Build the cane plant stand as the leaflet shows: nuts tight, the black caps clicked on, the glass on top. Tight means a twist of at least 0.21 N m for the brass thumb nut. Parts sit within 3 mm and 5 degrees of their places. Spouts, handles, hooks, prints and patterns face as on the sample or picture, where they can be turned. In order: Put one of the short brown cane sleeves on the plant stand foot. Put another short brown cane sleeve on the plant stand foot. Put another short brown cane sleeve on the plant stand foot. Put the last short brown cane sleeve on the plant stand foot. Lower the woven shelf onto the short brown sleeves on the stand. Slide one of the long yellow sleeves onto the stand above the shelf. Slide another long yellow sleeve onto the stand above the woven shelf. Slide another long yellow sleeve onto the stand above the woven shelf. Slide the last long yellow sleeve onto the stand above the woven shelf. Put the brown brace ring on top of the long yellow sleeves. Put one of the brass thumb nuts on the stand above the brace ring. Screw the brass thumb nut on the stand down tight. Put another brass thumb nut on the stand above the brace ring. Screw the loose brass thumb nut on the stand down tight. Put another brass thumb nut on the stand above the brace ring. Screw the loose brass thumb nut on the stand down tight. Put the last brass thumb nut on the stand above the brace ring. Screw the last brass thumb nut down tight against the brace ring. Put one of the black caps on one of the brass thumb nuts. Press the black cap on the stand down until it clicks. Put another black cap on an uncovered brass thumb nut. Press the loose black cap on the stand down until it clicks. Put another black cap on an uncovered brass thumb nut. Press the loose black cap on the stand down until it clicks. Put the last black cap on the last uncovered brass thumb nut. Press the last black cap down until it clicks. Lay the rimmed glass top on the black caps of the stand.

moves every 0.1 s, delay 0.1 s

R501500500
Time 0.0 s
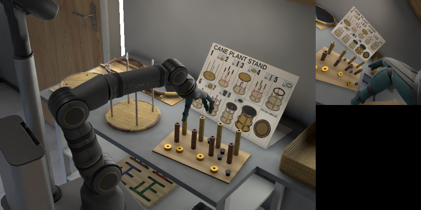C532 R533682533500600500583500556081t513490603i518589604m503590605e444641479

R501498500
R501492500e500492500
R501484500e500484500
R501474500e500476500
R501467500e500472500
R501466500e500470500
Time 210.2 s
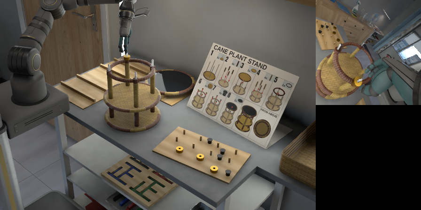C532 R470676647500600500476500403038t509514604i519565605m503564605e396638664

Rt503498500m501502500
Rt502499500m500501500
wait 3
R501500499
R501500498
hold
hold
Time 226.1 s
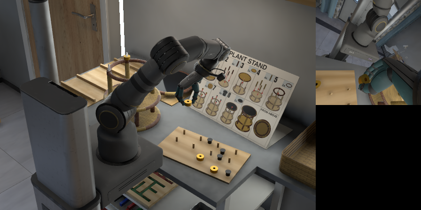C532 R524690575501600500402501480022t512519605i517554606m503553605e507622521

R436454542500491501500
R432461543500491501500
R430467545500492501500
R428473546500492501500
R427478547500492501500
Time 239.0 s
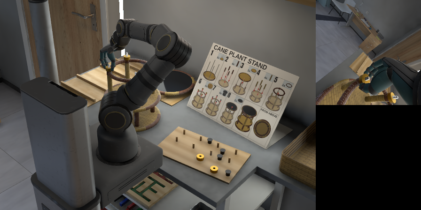C532 R454684620502600500445501583021t513521604i519555606m504555606e503619530

R500504499500580501500e415467488
R500506499500580501500e435481510
R501504499500580500500e446490525
R501503498501581499500e439495531
R501502498501581498500
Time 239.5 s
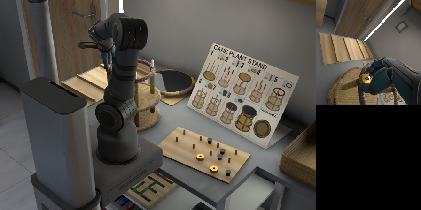C532 R454685620499600498543502590021t513521604i519555605m503554604e476610531

R500501498501581498500m501496500e407511529
R500500497501581498500
R499500497501581498500
R498500498501580499500t500509498e428539545
R497501498500576499500
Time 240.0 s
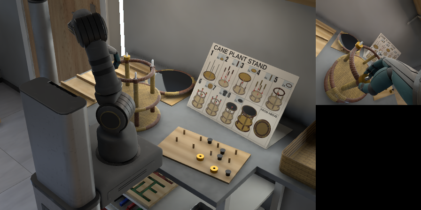C532 R455685620500600500600500508021t514519604i519554605m504552605e444617543

R497502499499556500500
R498502499499534500500
hold
hold
hold
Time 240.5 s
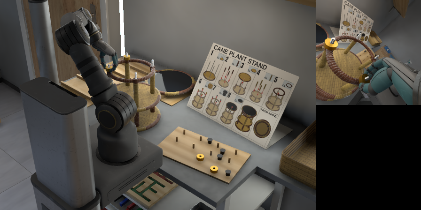C532 R455685620500600500587500450021t514520604i519554605m504553605e436625553

hold
R498500499t500507499i499494499m500497499
R498500499500495501500t500502500i500498500m500499500
R499500500500476501500t500499500i500501500m500501500e509487484
R499501500500454501500t500498500m500501500
R500501500500435500500t500498500i500501500m500502500e537465457
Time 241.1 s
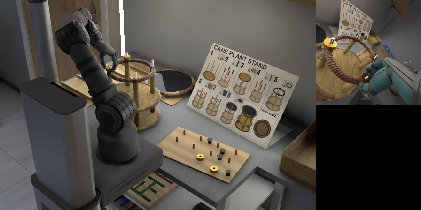C532 R455685620500600500588500453022t514519604i519555605m504554605e436625552

R500500500500424500500t500497500i500502500m500502500
R500500500500420500500t500496500i500503500m500504500
R499500500499419500500t500498500m500503500
R499502500500419500500t499500500i499504500m500506500e608486476
R498502500500419500500
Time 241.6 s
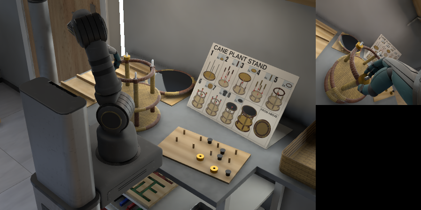C532 R455685620500600500592500540030t514516604i519559605m504558606e457612537

R499501500501419500500
R499498500501420500500t500500501
R500498500501420500500i500501500
R500499500501420501500
R500500500501420501500
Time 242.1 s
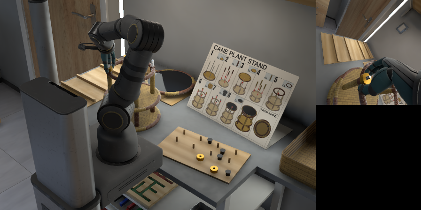C532 R454685620501600499501501600034t513516605i518562605m504563606e504620532

R501501500501420501500
R501502501501420501500
R500502500501419501500e534585560
R500502500500419501500
R500502499500419501500
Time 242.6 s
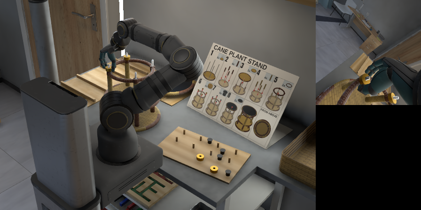C532 R454685620501600500415501552034t513516605i518563605m504563606e526651550

R500501499500419501500e476540567
R500501499500419501500
R500500499500419501500
R500500499500423500500e450492549
R500498499500442500500e460484532
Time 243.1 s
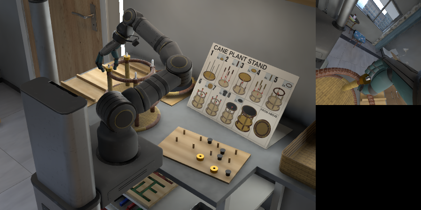C532 R454686620500600500412500452034t513516605i518563605m504563606e514661573

R501497500501465500500
hold
hold
hold
hold
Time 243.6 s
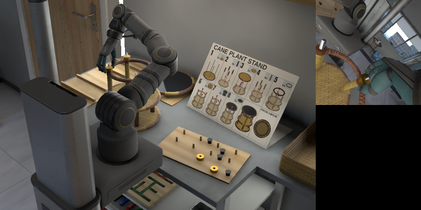C532 R454685620499600500438500422034t513516605i518563605m504563606e508657577

Rt500504500i500497500m500497500
Rt500506500i500495500m500494500
Rt500506500i500495500
Rt500501500i500495500m500494500
Ri500495500m500494500
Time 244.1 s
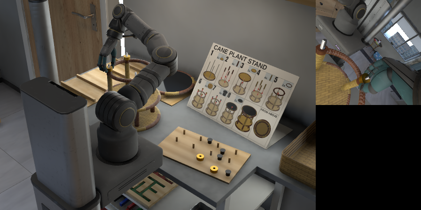C532 R454685620500600501438500422025t513520605i518558605m504557606e508657577

Ri500494500m500494500
Ri499500500m500496500
R501500499t500507499i499497499m500499499
Rt501511497i499495498m500498498
Rt501514497i500492498m500497498
R501499499500504500500
R501499499500523500500t501512497e514486482
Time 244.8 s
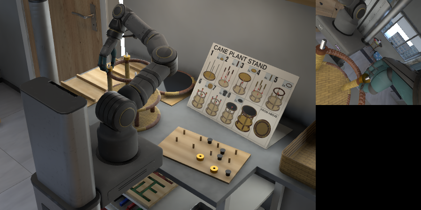C532 R454685620500600501438500422021t513520605i518555605m504553605e508657577

R501499500500545500500
R501500500500565500500
R501500499500575501500
R501499499500579501500
R501499499500580501500e517458428
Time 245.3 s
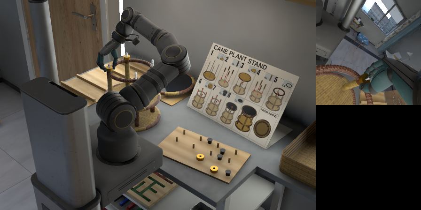C532 R454685620501600501403501474021t512521604i518555606m504554605e516651565

R501499499500580501500
R501499499500580501500
R501499499501581501500
R501499499501581501500e422424437
R500499499501580501500t504511498m500495498
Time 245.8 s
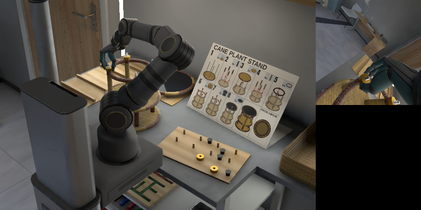C532 R454685620502600500436501577021t511521604i518556606m503555606e509624534

R500502498501580501500
R499504498500580501500e415468488
R499506499500580501500e435482510
R499504499500580501500t503509498i499490497e446491526
R499503500501581499500e440496532
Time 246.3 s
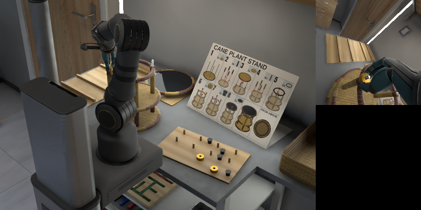C532 R455685620500600498524502597020t512522604i518557606m503554605e483611526

R500502499502581498500
R499501499502581497500
R499499499502581498500
R498500499501581499500e412531538
R498501499500580499500
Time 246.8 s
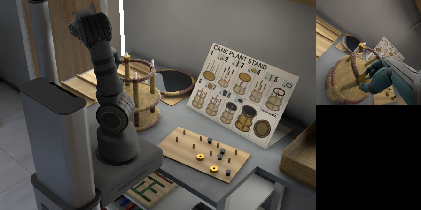C532 R455685620500600499596500528020t513521605i518555605m503552605e456612537

R498501500500576500500e451540551
R498501500499557500500
R499501500
hold
hold
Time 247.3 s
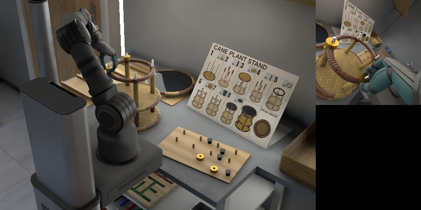C532 R454685620500600500587500451020t512521605i518555605m503553605e437625553

hold
hold
Rt502509498i499494498m500498499
R500500500500496500500t501503500i500498500m500499500
R500500500500477500500t500499500i500501500m500501500
R501500500500454500500t500498500i500501500m500501500e518476468
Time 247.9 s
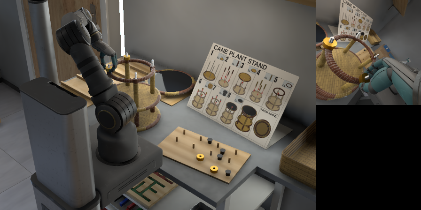C532 R454685620500600500587500450021t513521605i518556606m503553605e437625553

R501500500500435500500t500498500i500501500m500502500
R501500500500425500500t500497500i500502500m500502500e556462455
R500500500500421500500t500495500i500505500m500507500
R499501500500420500500m500507500
R498501501500419500500t500499500e604486475
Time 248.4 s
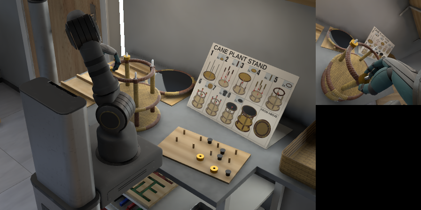C532 R455685620500600500595500531031t513516605i518561606m503558605e457612537

R498502501500419500500
R499501501500420500500m501501500
R499499500501420501500
R500499499501420501500
R500499499501420501500
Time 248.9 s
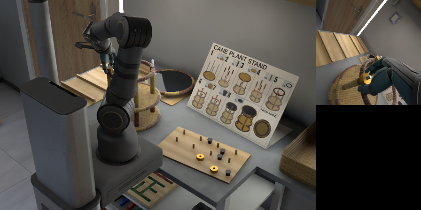C532 R454685620500600499521501598034t513516605i518563606m504562605e496615531

R501499500501420500500
R501500501501420500500
R501502501501420500500
R500503500500419501500
R500503500500419501500e512573566
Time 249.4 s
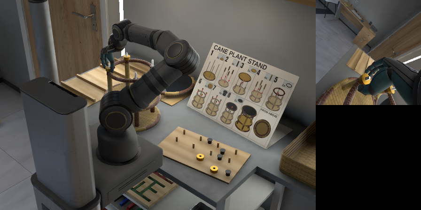C532 R454685620501600500427501569034t513516605i518563606m504562605e524644545

R500502499500419501500
R500501499500419501500
R500500499500419501500e464528565
R500500499500419501500
R500500499500423501500e451497550
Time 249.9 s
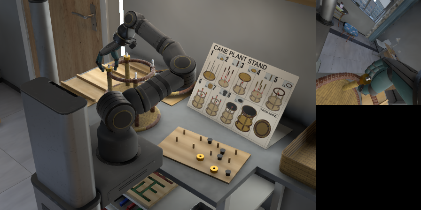C532 R454686620500600500404500472034t513516605i518563606m504562605e517661569

R500499499500442500500
R501497500500465500500
hold
hold
hold
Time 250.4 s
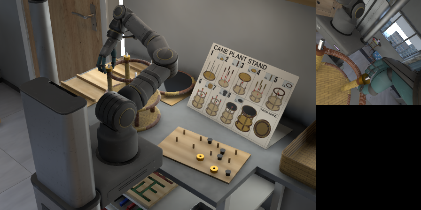C532 R454686620499600500437499422034t513516605i518563606m504562605e508659578

hold
Rt500504500i500496500m500497500
Rt500506500i500493500m500495500
hold
Rt500501500i500493500m500495500
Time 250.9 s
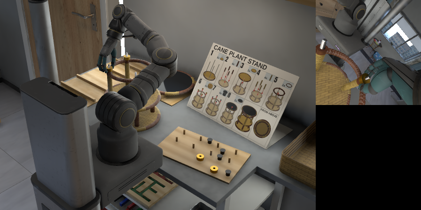C532 R454686620500600500438500422027t513519605i518558606m504559605e507659578

Ri500493500m500495500
Ri500498499m500495500
R501500499m500495500
Rm500495500
Rt500506499i499493499m500499499
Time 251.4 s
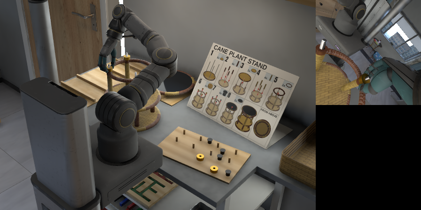C532 R454686620500600500438500422022t513519605i518554606m504553606e507658578

Rt501510498i499491498m500499498
R501500500500504500500t501510498e503495496
R501500500500523500500m500498499e515485482
R501499500501546500500
R501500500501565500500
R501499500500575500500t501510498i500491498
R501499500500579501500t501512498m500497499e532470433
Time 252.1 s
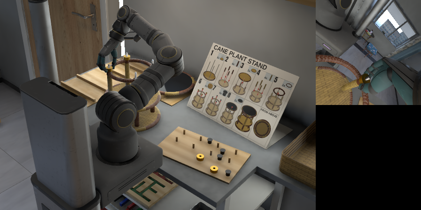C532 R454686620501600501411501455021t512519605i518554606m504553605e517652566

R501499500500580501500t502512497i499490497
R501499500500580501500
R501499500501580501500
R501499499501581501500
R502499499501581502500e424421436
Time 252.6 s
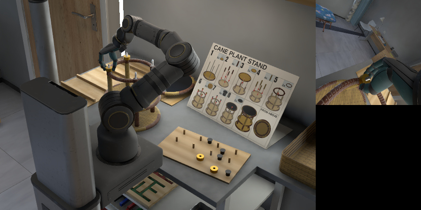C532 R454685620502600500415502553021t511520604i518554606m503553605e516632539

R502500499501581502500
R501502499500580501500e401447466
R500504499500579501500e416466488
R500505499500578501500e436481509
R501504499501578500500e445489523
